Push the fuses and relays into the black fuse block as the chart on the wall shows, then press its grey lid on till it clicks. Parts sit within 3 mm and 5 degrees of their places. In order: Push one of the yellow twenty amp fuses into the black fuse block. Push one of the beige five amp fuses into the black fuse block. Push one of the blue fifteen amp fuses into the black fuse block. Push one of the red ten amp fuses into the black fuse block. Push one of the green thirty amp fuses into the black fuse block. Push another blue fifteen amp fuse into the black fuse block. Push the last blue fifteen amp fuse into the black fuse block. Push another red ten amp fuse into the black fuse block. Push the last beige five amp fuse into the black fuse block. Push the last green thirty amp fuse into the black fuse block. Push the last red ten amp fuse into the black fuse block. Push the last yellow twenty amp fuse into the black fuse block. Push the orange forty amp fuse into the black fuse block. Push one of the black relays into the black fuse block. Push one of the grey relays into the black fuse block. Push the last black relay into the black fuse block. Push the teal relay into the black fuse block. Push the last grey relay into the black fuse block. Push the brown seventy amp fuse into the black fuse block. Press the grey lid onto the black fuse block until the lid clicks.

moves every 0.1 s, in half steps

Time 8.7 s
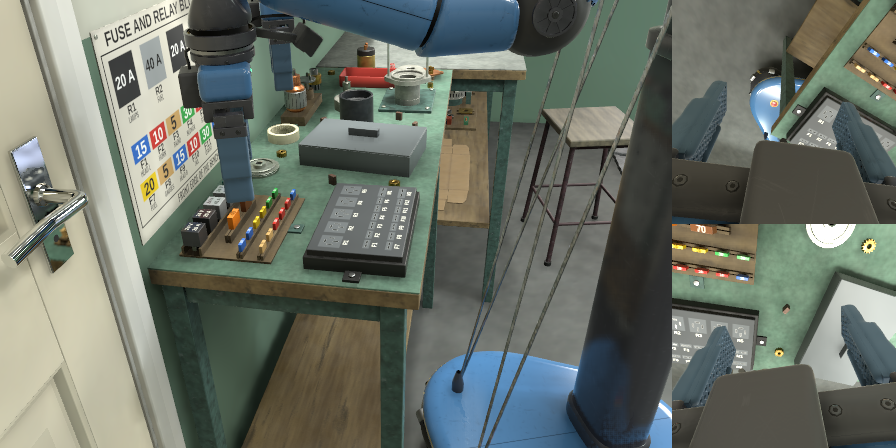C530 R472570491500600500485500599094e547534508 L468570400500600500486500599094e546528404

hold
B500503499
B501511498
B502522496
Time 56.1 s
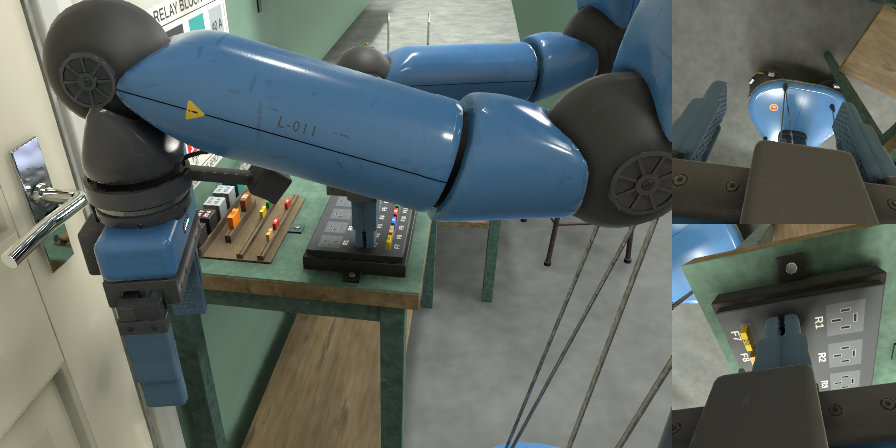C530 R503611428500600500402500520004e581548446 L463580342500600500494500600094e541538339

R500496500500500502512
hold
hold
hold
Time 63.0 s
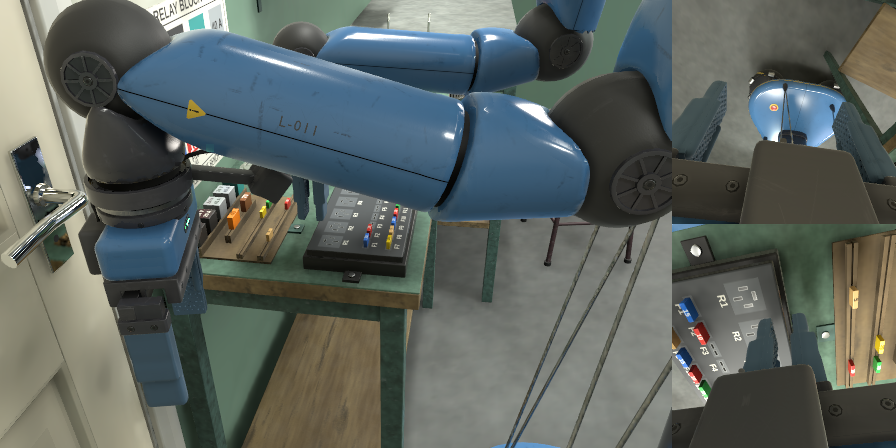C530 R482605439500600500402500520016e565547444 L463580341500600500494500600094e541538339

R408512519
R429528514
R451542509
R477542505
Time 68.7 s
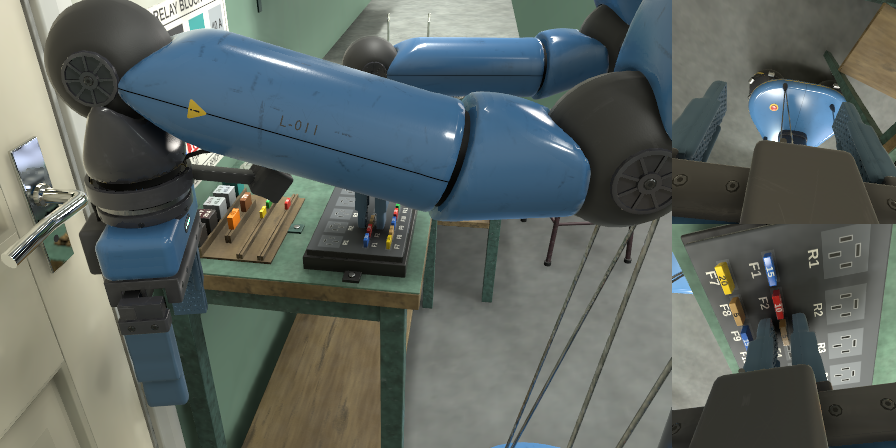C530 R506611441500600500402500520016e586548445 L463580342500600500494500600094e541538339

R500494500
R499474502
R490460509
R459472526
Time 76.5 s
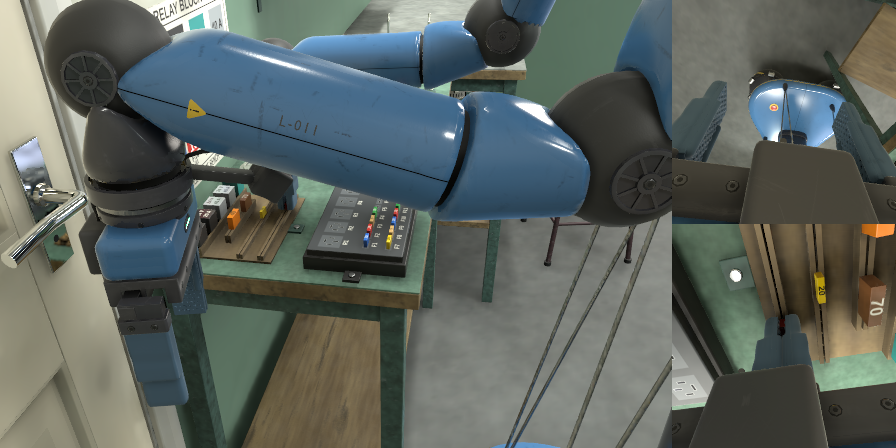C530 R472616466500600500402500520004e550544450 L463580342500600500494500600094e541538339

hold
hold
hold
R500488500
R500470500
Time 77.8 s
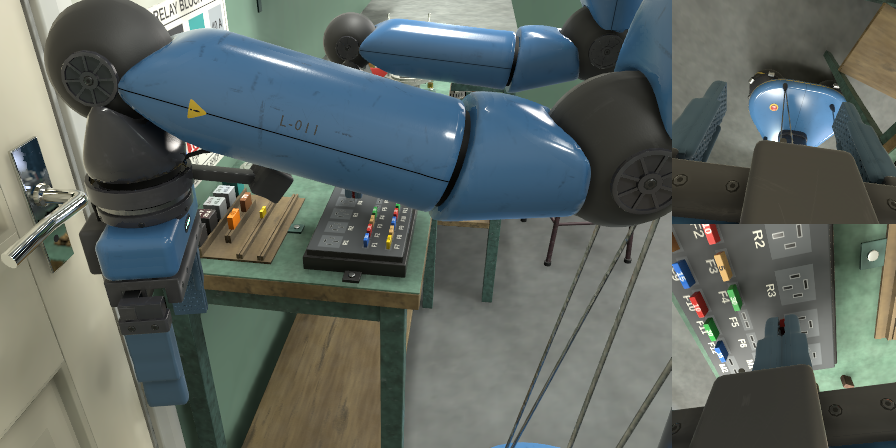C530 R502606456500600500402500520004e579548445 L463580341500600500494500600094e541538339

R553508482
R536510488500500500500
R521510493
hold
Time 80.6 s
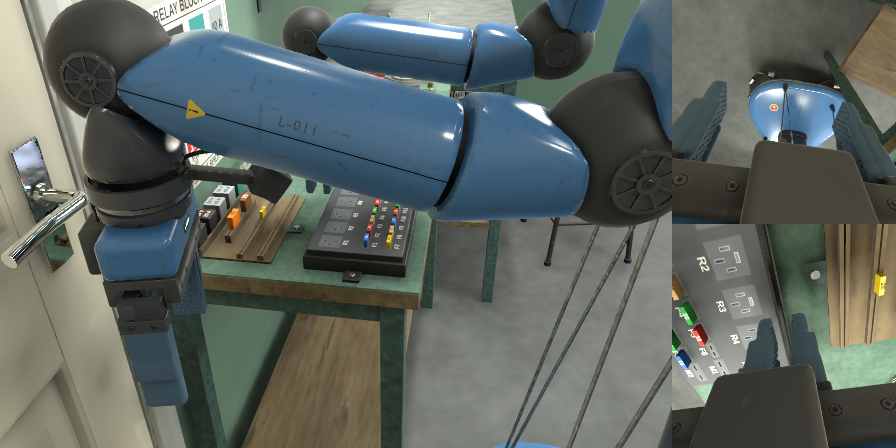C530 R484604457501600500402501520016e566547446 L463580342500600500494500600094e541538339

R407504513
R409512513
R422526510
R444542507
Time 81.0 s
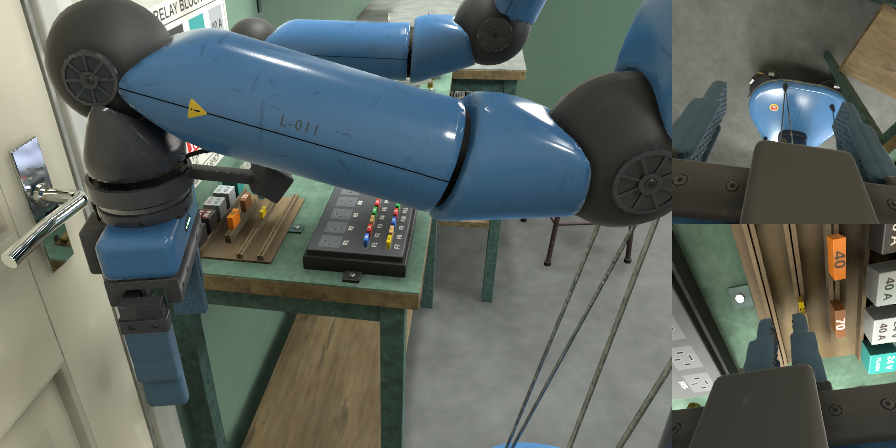C530 R466608459501600500402501520016e546543449 L463580342500600500494500600094e541538339

R468546503
R488538501
R498524500
R502510500
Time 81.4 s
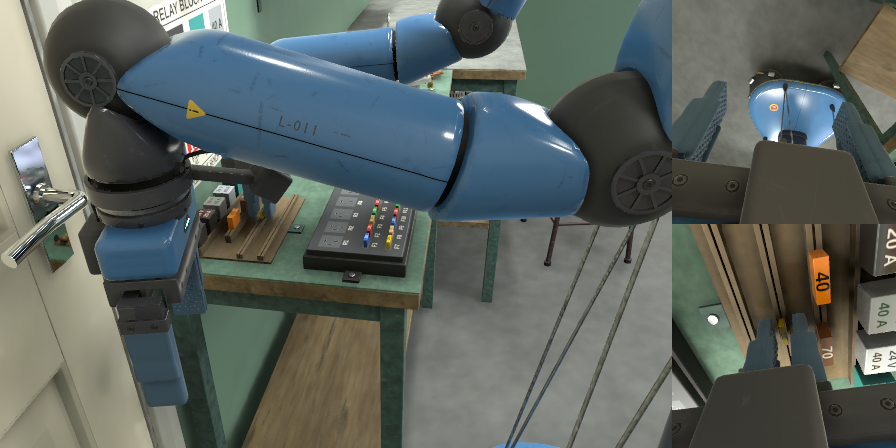C530 R463615460501600500402501520016e540540450 L463580342500600500494500600094e541538339

hold
hold
hold
R500500500500500500484
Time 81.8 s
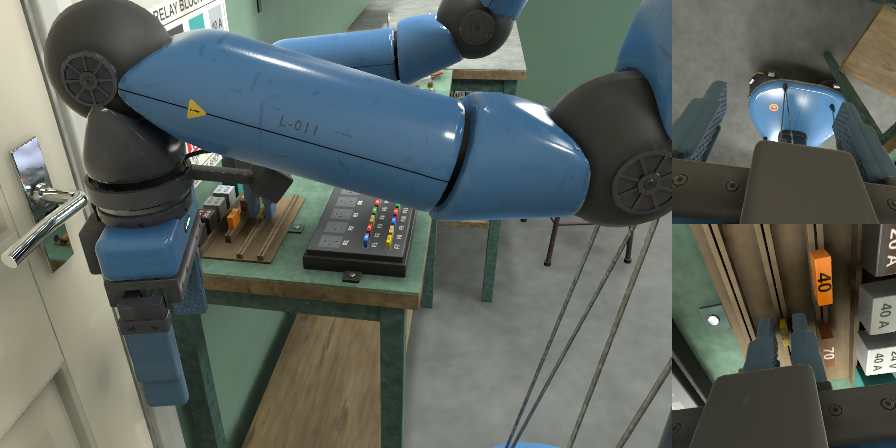C530 R463615460500600500402500520016e541540450 L463580341500600500494500600094e541538339

hold
hold
hold
hold
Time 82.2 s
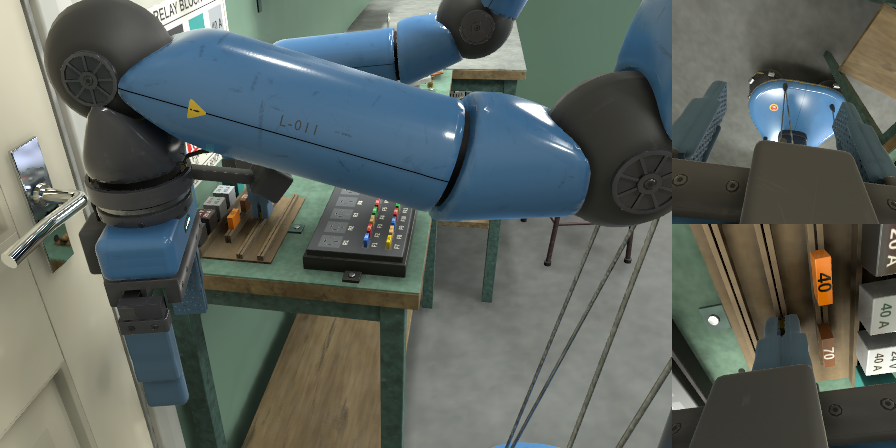C530 R463615460500600500402500520004e541540450 L463580342500600500494500600094e541538339

hold
R502486500
R506462501
R529452501
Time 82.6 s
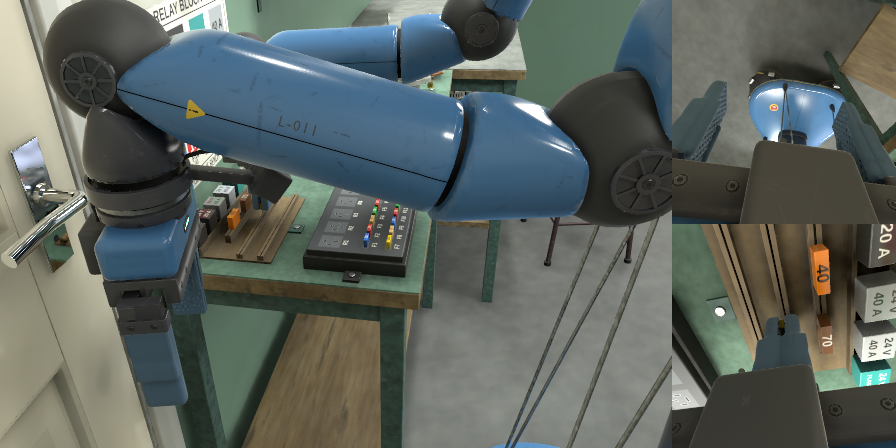C530 R464610460500600500402500520004e542541449 L463580342500600500494500600094e541538339

R566456501
R597470500
R609486499
R613498500
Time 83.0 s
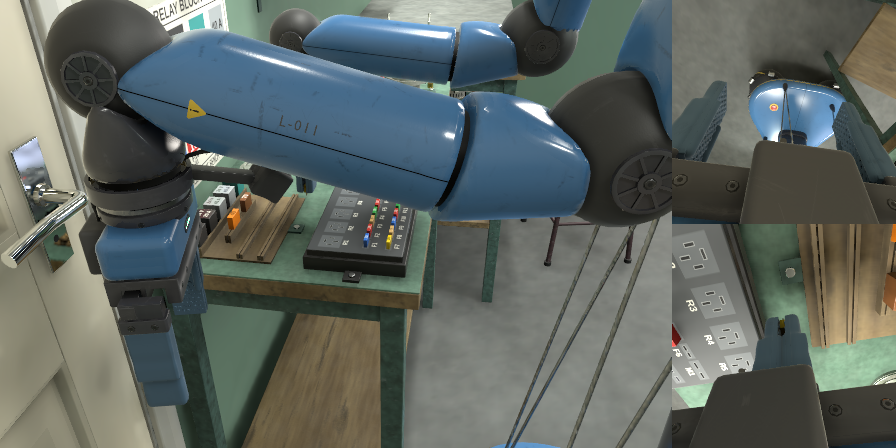C530 R484605460499600500402499520004e561547447 L463580341500600500494500600094e541538339

R613502500
R605502500
R597504500
R574510499
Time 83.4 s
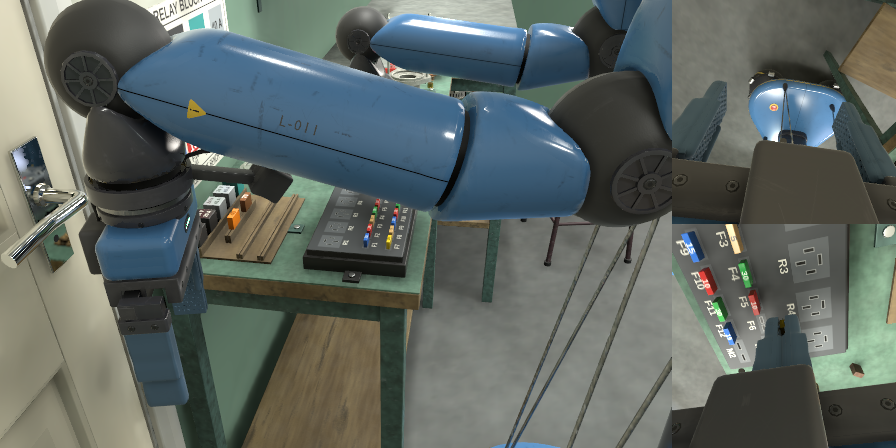C530 R504605460500600500402500520004e583548444 L463580342500600500494500600094e541538339

R541518501
R517518502
R506510501
hold
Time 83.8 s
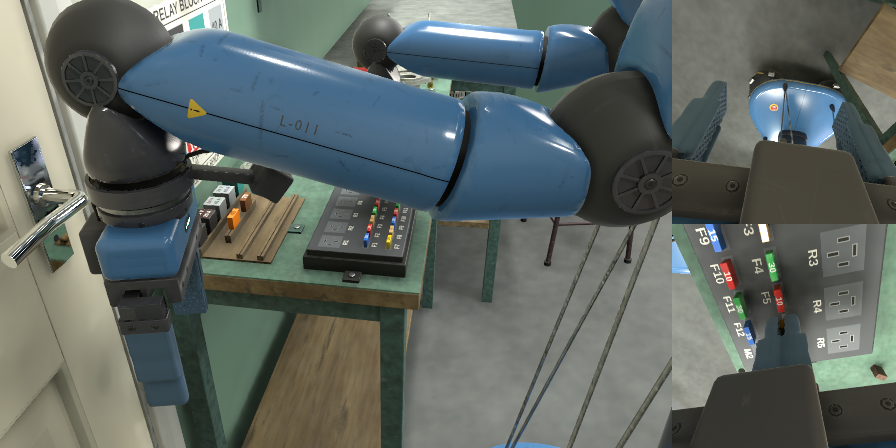C530 R510608460500600500402500520004e588547442 L463580341500600500494500600094e541538339

hold
hold
R500506500
R500512500
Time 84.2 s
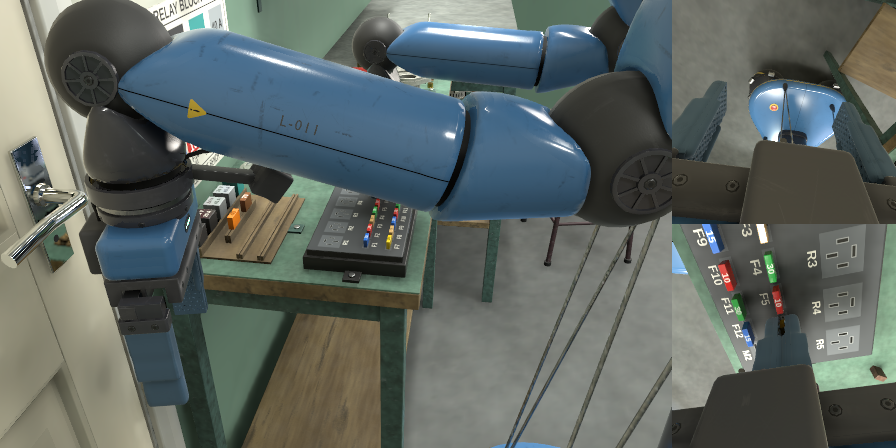C530 R510609460500600500402500520004e588547442 L463580341500600500494500600094e541538339

R500518500
R500522500
R500514500
R500500500
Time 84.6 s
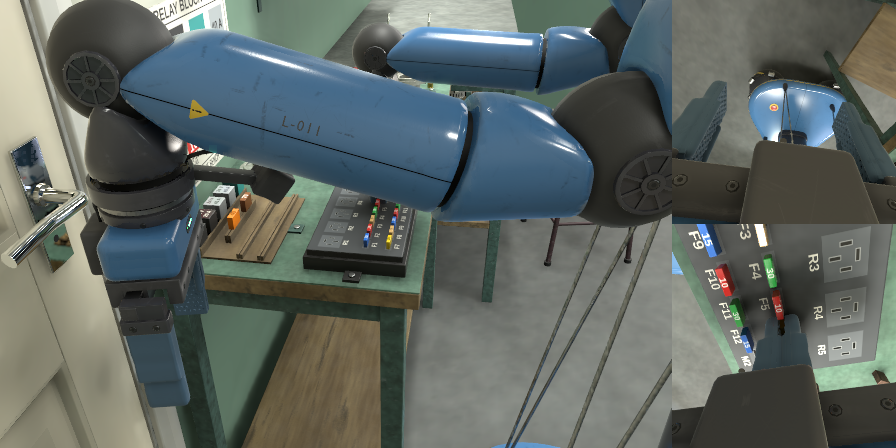C530 R510611460500600500402500520004e588547442 L463580341500600500494500600094e541538339

R500496500
hold
hold
hold
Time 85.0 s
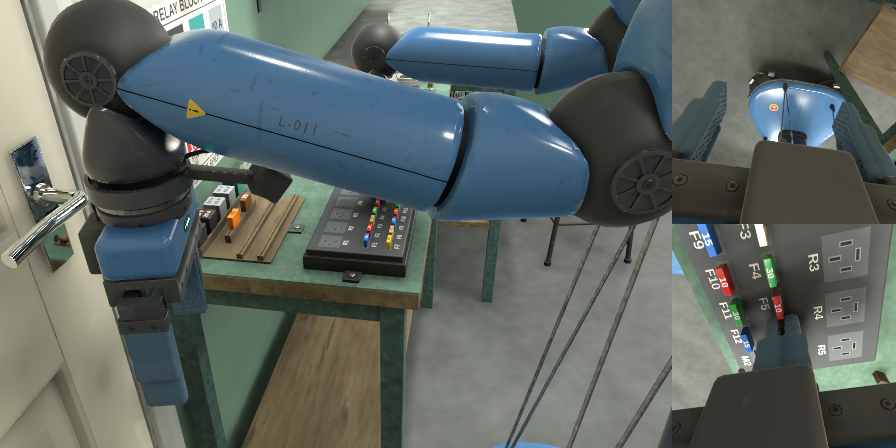C530 R510611460500600500402500520004e588547442 L463580342500600500494500600094e541538339

R500496500500500502516
hold
hold
hold
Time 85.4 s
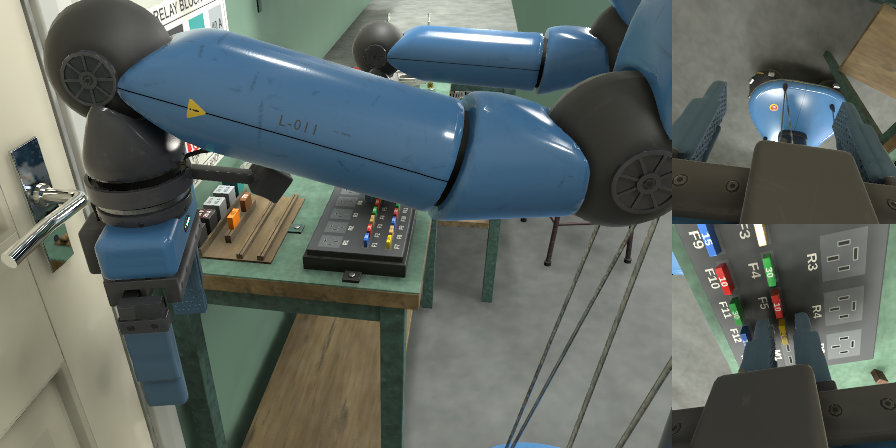C530 R510610460499600500402499520020e588547442 L463580342500600500494500600094e541538339

hold
hold
R500488500
R498466500
R479448497
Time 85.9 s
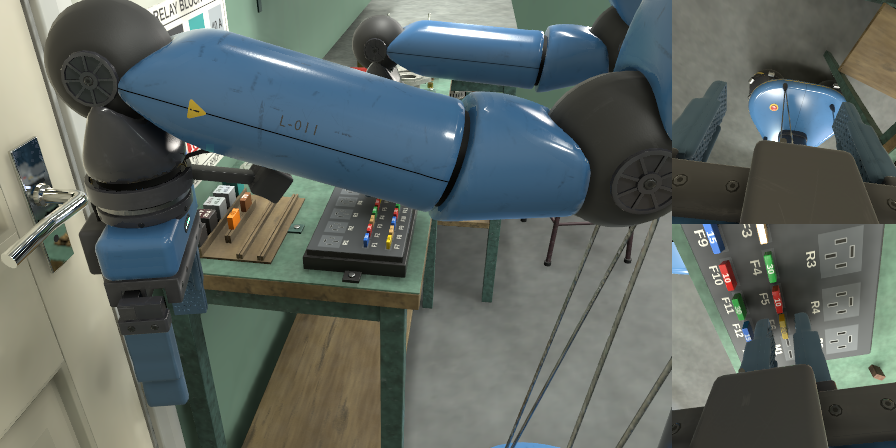C530 R510607460500600500402500520020e588547442 L463580342500600500494500600094e541538339

R449442491
R421454487
R404476483
R397492483
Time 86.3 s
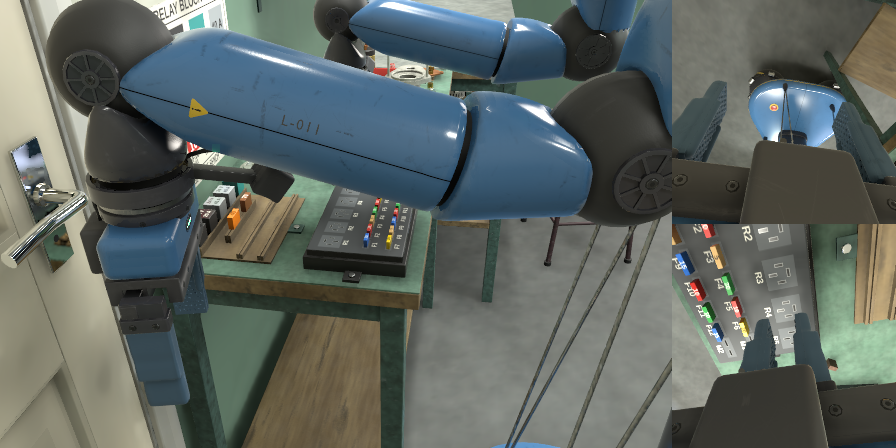C530 R494597457500600500402500520020e573548445 L463580341500600500494500600094e541538339

R396498483
R397498483
R397498483
R399506482
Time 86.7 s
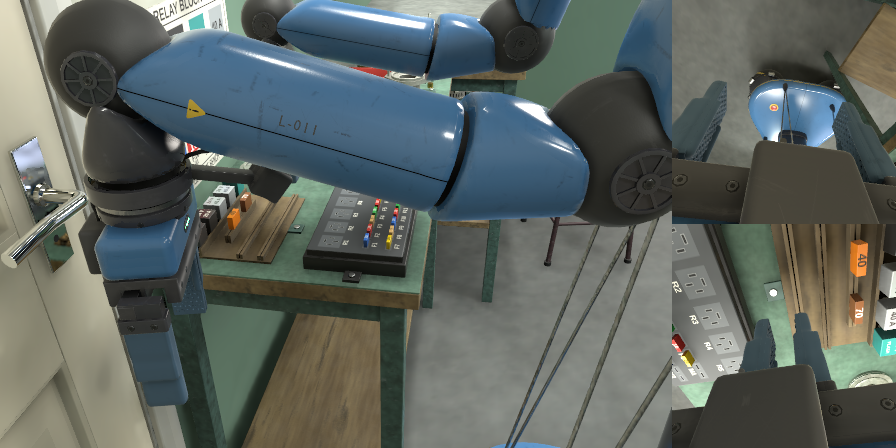C530 R474597454500600500402500520020e551544447 L463580342500600500494500600094e541538339

R402520484
R421540487
R449558493
R474560496
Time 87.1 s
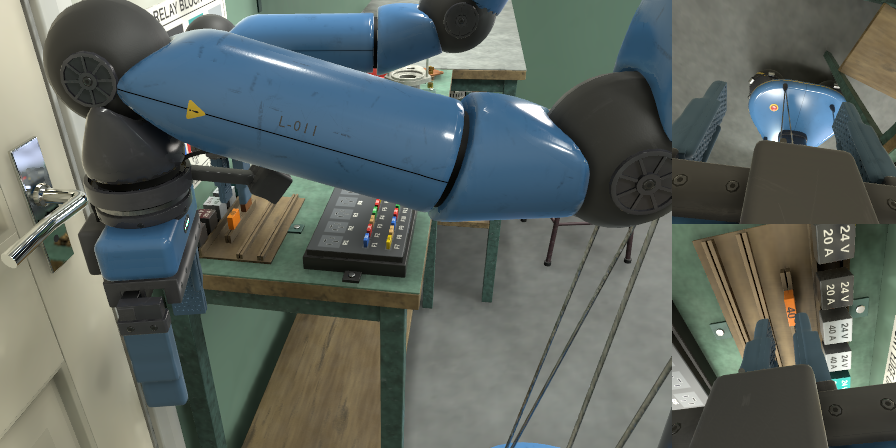C530 R454606451501600500402501520020e533537447 L463580341500600500494500600094e541538339

R493548497
R502530500
R502512501
hold
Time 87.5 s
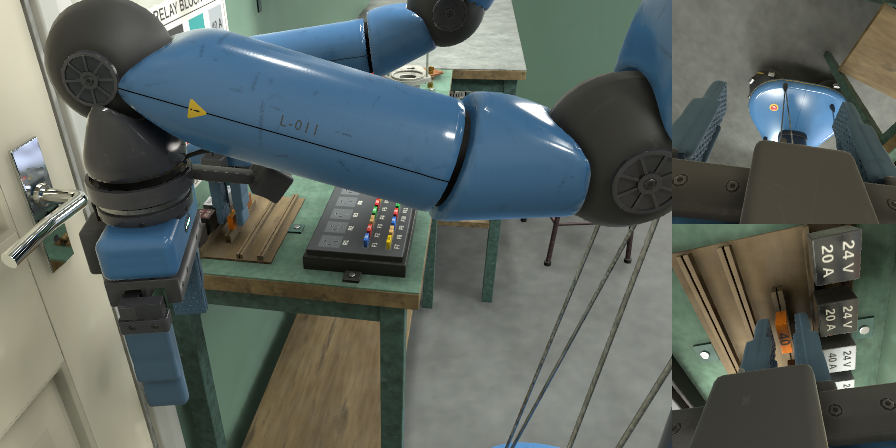C530 R453613450500600500402500520020e531535447 L463580342500600500494500600094e541538339

hold
hold
R500500500500500500480
hold
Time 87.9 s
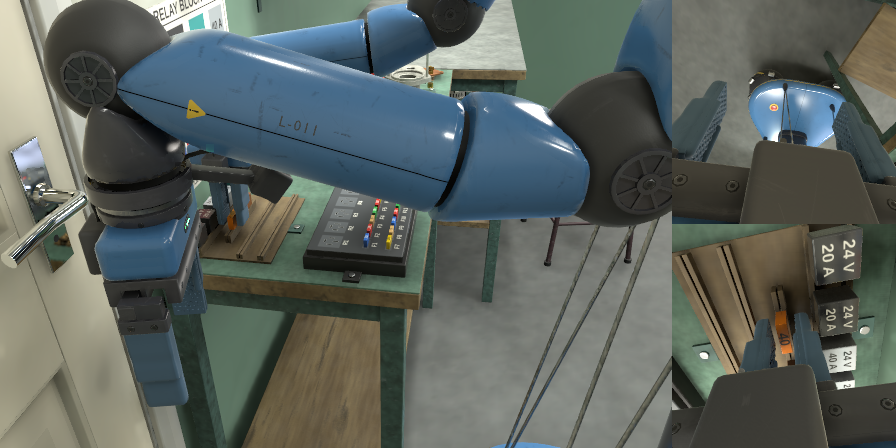C530 R453613450500600500402500520020e531536447 L463580342500600500494500600094e541538339

hold
hold
hold
hold
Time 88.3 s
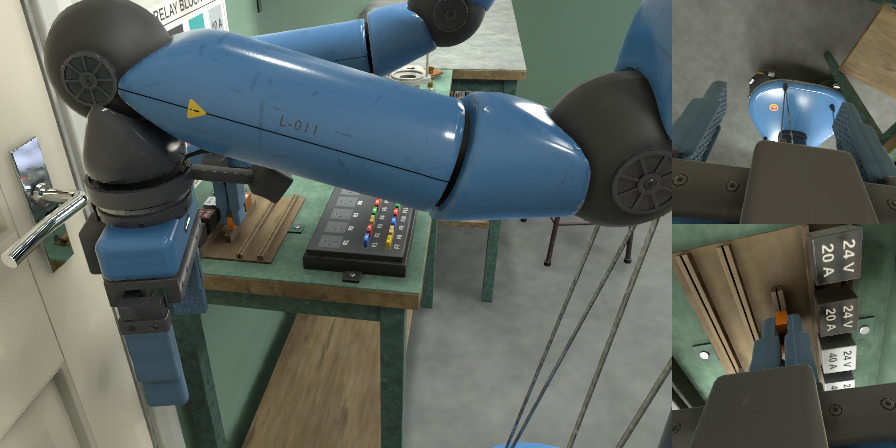C530 R453613450500600500402500520008e531535447 L463580341500600500494500600094e541538339

R502486500
R504464501
R524450505
R557448514
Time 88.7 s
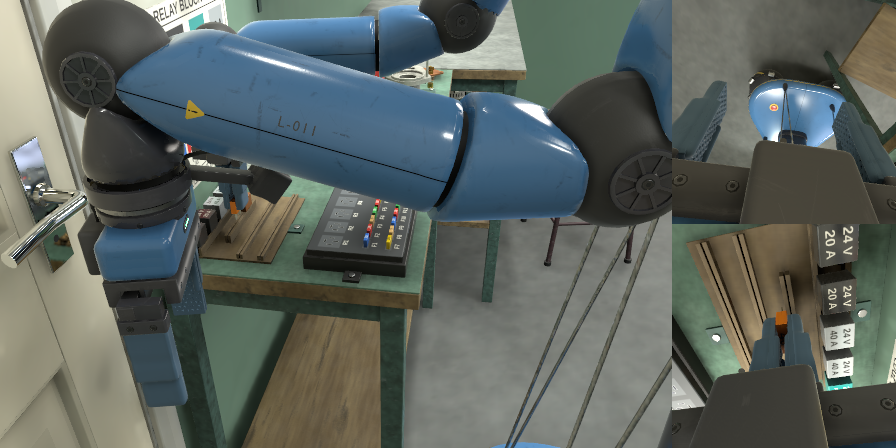C530 R456605451499600500402499520008e535538447 L463580341500600500494500600094e541538339

R585462519
R602482522
R606494525
R606500525
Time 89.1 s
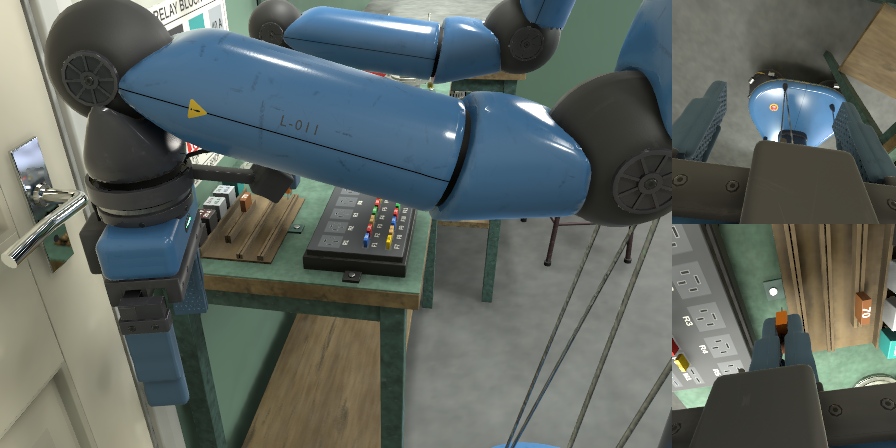C530 R478601456499600500402499520008e555545447 L463580342500600500494500600094e541538339

R606502525
R606502525
R606502523
R606500523
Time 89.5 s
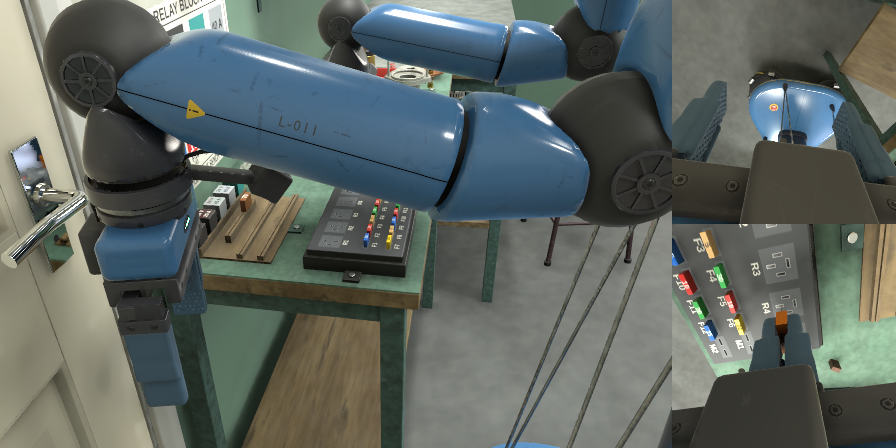C530 R501601461499600500402499520008e577548445 L463580342500600500494500600094e541538339

R600504522
R587510521
R565516516
R539522509
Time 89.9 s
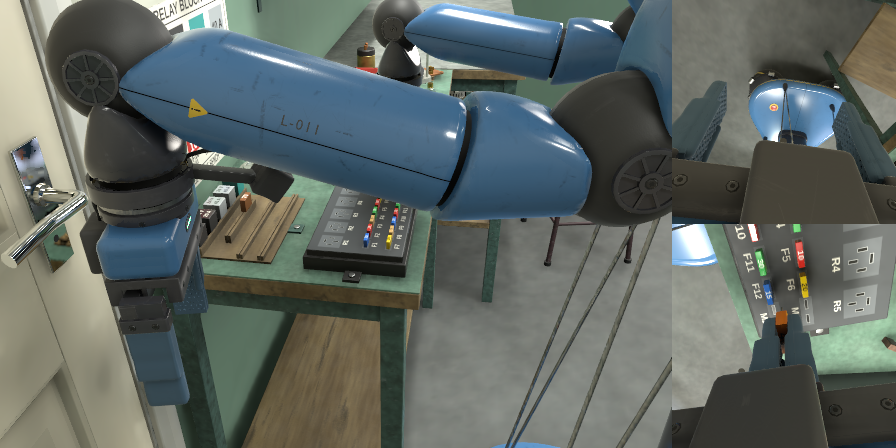C530 R518603465499600500402500520008e593546439 L463580341500600500494500600094e541538339

R519520504
hold
hold
hold
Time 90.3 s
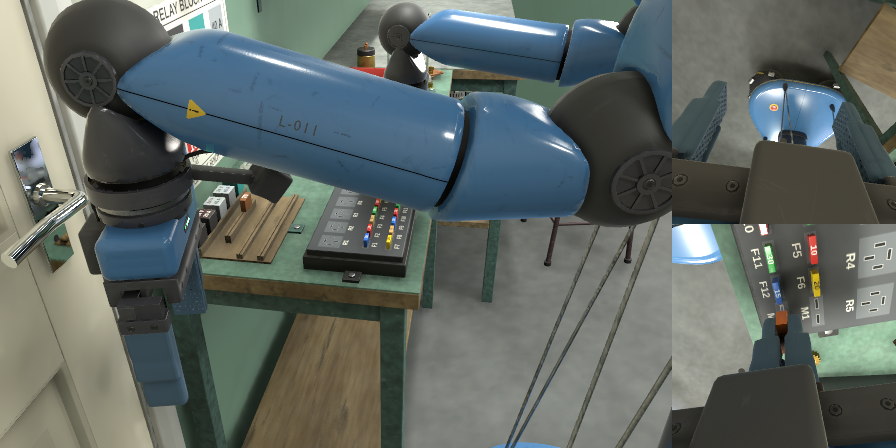C530 R519605465500600500402500520008e595546438 L463580342500600500494500600094e541538339

R500510502
R500520502
R500528502
R500530500
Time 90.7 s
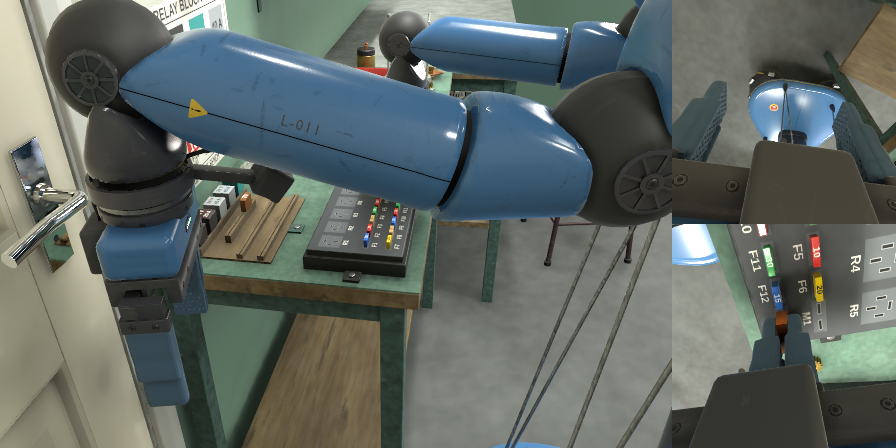C530 R519609465499600500402500520008e595546438 L463580341500600500494500600094e541538339

R500516500
R500498502
R500496502
hold
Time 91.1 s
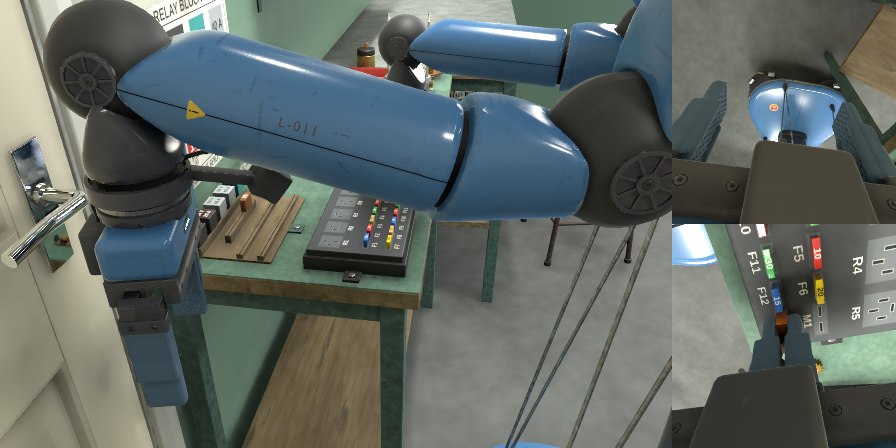C530 R519609465500600500402500520008e595546438 L463580342500600500494500600094e541538339

hold
hold
R500496500500500500533
hold
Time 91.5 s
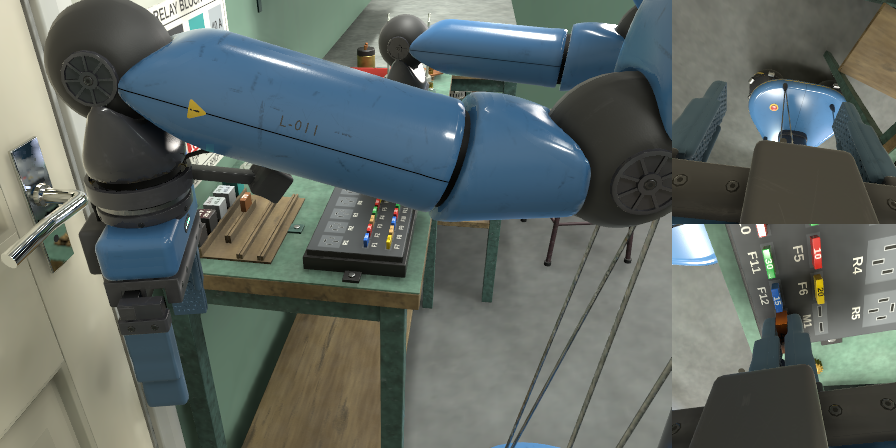C530 R519609465500600500402500520008e595546438 L463580341500600500494500600094e541538339

hold
hold
hold
hold
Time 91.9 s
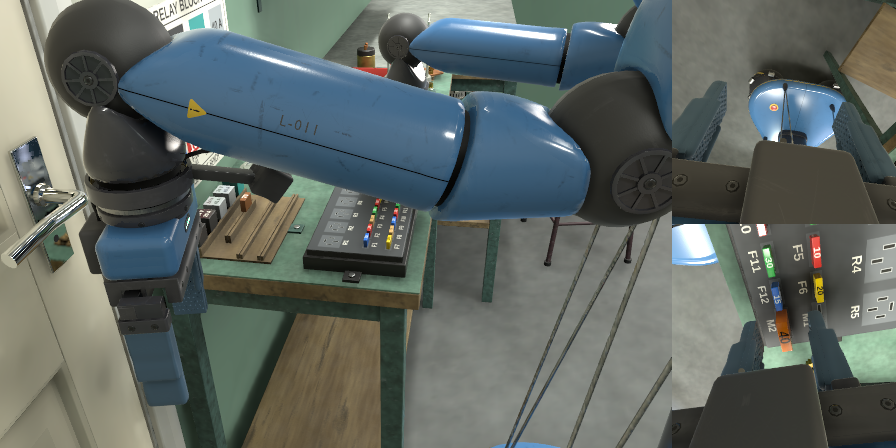C530 R519609466500600500402500520041e595546438 L463580342500600500494500600094e541538339

R498488500
R494468499
R472456492
R440460479
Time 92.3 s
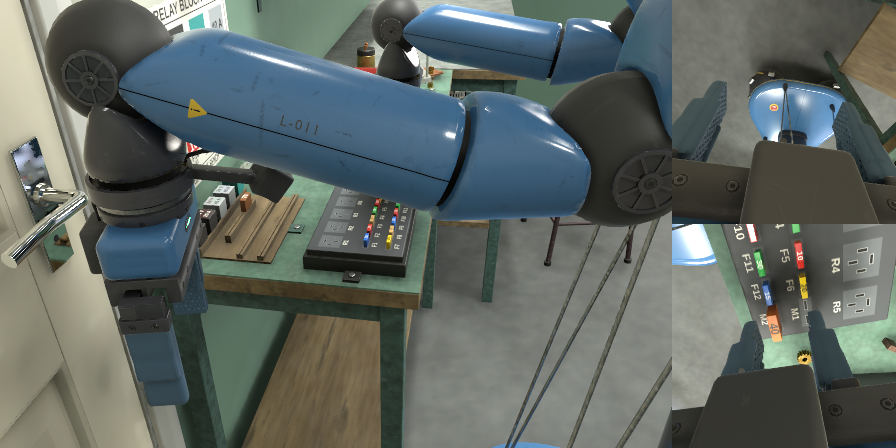C530 R515602464500600500402500520041e593546440 L463580342500600500494500600094e541538339

R415472470
R404488469
R402498467
R402500467
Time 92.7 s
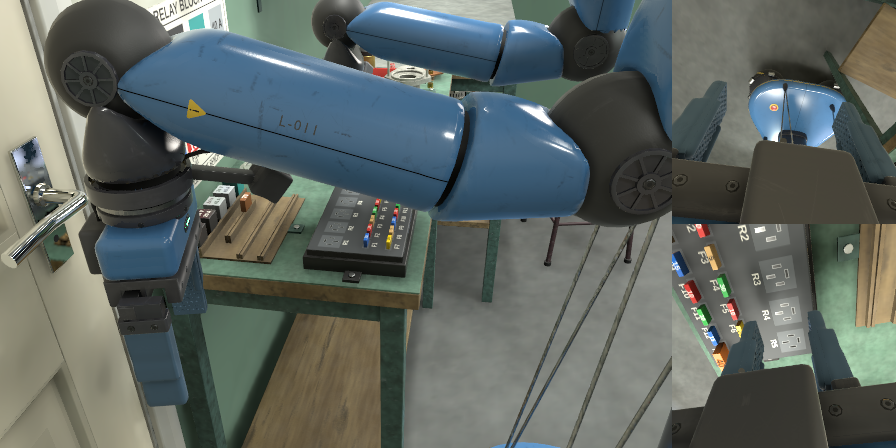C530 R494600457500600500402500520041e575548445 L463580342500600500494500600094e541538339

R402498467
R404498467
R404498467
R402498467
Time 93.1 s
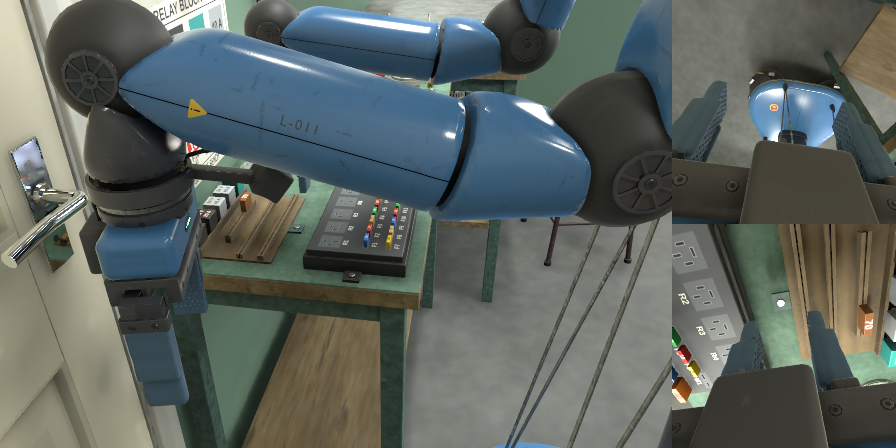C530 R472600450500600500402500520041e555545446 L463580342500600500494500600094e541538339

R402498467
R402500467
R403504469
R404510469
